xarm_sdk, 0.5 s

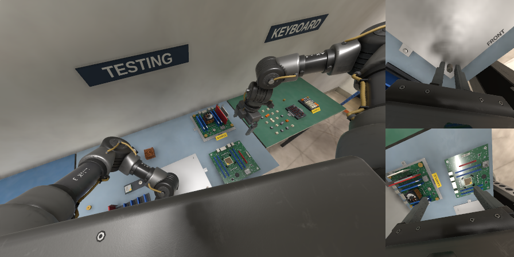R 441 -339 272, 0 0 -100, -99 -13 0, 110. L 168 90 21, 0 1 -100, -73 -68 -1, 24. Base. Camera 119 -14 814, 53 -11 -84, -20 -98 0
right.set_servo_cartesian([441.1, -338.7, 272.0, 180.0, -0.2, -82.4])
right.set_gripper_position(850)
left.set_servo_cartesian([168.5, 89.6, 21.1, -179.6, 0.1, -47.3])
left.set_gripper_position(185)
base.move(0.0, 0.0, 0.0)

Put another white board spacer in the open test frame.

right.set_servo_cartesian([441.3, -338.6, 271.9, 180.0, -0.2, -82.4])
left.set_servo_cartesian([171.1, 97.1, 49.3, -180.0, -0.2, -47.3])
